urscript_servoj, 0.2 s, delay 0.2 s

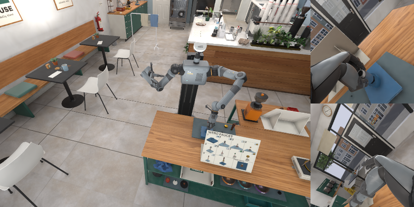R joints 4 31 57 119 -86 81 -118, 418 -365 515, 42 91 1, 90 -42 -10, 96, tips 17 -13 122, 29 106 123, 6 107 125, -18 107 121. L joints 95 63 -112 97 -116 30 -124, 595 149 125, 4 4 -100, -95 30 -2, 24, tips 17 -27 123, 25 -68 124, 6 -67 124, -14 -43 57. Torso joints 679. Base. Camera 1649 -282 1315, -74 -8 -67, -11 99 0
servoj([0.0745, 0.5405, 0.9922, 2.0737, -1.5002, 1.4093, -2.0550]) # right
rq_move(0) # right
set_thumb([0.017, -0.013, 0.122]) # right
set_index([0.029, 0.106, 0.123]) # right
set_middle([0.006, 0.107, 0.125]) # right
set_ring([-0.018, 0.107, 0.121]) # right
servoj([1.6520, 1.0953, -1.9610, 1.6882, -2.0211, 0.5220, -2.1578]) # left
rq_move(192) # left
set_thumb([0.017, -0.027, 0.123]) # left
set_index([0.025, -0.068, 0.124]) # left
set_middle([0.006, -0.067, 0.124]) # left
set_ring([-0.014, -0.043, 0.057]) # left
set_torso([0.679])
set_base([0.000, 0.000, 0.0000])

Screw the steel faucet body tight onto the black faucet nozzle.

servoj([0.0737, 0.5401, 0.9940, 2.0745, -1.4987, 1.4102, -2.0550]) # right
servoj([1.6502, 1.0960, -1.9601, 1.6922, -2.0297, 0.5241, -2.1504]) # left
rq_move(232) # left
set_thumb([0.018, -0.041, 0.119]) # left
set_index([0.024, -0.061, 0.123]) # left
set_middle([0.006, -0.062, 0.122]) # left
set_ring([-0.013, -0.042, 0.056]) # left
set_base([0.000, 0.000, -0.0002])
